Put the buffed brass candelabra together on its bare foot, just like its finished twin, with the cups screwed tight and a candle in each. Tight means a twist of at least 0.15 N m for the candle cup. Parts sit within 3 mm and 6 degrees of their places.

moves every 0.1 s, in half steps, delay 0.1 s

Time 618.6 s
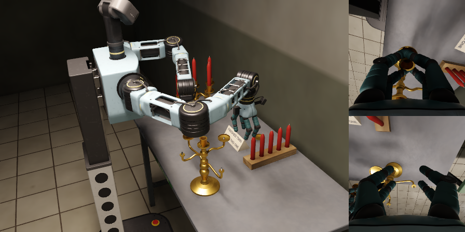C530 R558693548500600500544500410050t519467631i519533631m481533631r481467631e506641492 L503714587499600500590500544000t521499627i519491633m481502626r481509632e491641660

L496494502500564500500t497488492i500536475m500520485r500466476
Lt497488492i500537474m500520485r500464475
hold
hold
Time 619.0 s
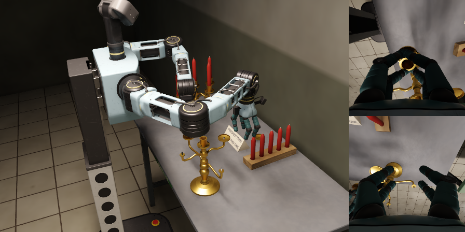C530 R558693548500600500544500410050t519467631i519533631m481533631r481467631e506641492 L502714587499600500598501518000t521498626i519491633m481502626r481510632e491641660

hold
L496496502499516498500
L496496502499536498500
L496496502500564500500
L498496501500584500500
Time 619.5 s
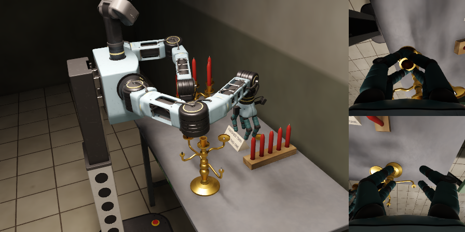C530 R558693548500600500544500410050t519467631i519533631m481533631r481467631e506641492 L503714587500600500600500509000t521498626i519491633m481503626r481510632e491641661

L498496501500572500500e500496500
L496496502500548500500
hold
hold
